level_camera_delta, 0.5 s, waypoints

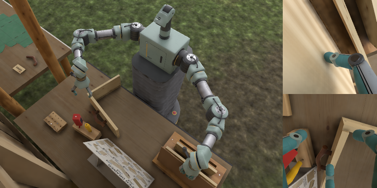R -363 1154 713, -12 99 -5, 91 12 40, 89, tips 0 -53 147, 45 26 147, -45 26 147. L 276 1154 210, 0 100 -1, 63 1 77, 15, tips 0 -4 139, 12 -18 150, -12 -18 150. Base. Camera 2141, 2 86 52, 100 -2 0

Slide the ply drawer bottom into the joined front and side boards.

R500500500500500500501t500500500i500500500m500500500 L435402556499500501501t500474474i497518496m503518496 B500500500
